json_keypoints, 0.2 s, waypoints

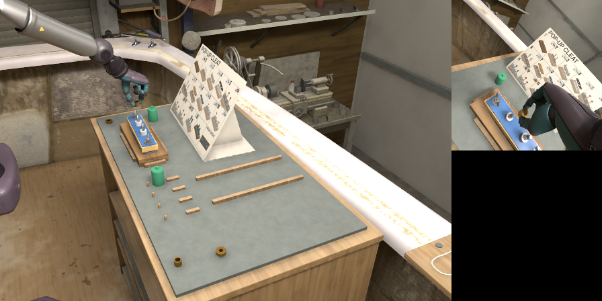R 558 212 168, 0 0 -100, 95 32 0, 6, tips 15 32 124, 16 61 126, 7 45 63, -10 42 56, -22 41 51. Base. Camera 266 -1140 792, 36 77 -52, 91 -42 0
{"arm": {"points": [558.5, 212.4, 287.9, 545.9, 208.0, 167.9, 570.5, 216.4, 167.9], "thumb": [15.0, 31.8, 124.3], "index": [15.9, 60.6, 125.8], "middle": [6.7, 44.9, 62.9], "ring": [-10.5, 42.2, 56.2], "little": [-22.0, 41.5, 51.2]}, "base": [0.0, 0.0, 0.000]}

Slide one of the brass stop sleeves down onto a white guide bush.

{"arm": {"points": [557.6, 213.8, 276.2, 547.8, 210.7, 156.2, 566.8, 217.2, 156.2], "thumb": [15.8, 39.7, 121.9], "index": [17.2, 52.5, 123.3], "middle": [6.7, 44.9, 62.8], "ring": [-10.7, 42.4, 55.9], "little": [-21.2, 40.6, 51.8]}}
